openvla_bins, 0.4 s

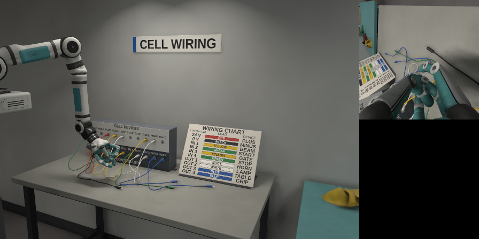R -345 227 1516, 63 76 -15, -27 40 88, 21, tips 0 28 98, 13 -4 147, -7 -11 122, -8 11 146, -26 -8 109. Base. Camera 643, 1 -98 -20

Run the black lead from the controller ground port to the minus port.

122 171 130 128 150 132 36 128 128 128 128 128 128 128 128 128 128 128 128 128 128 128 128 128 128
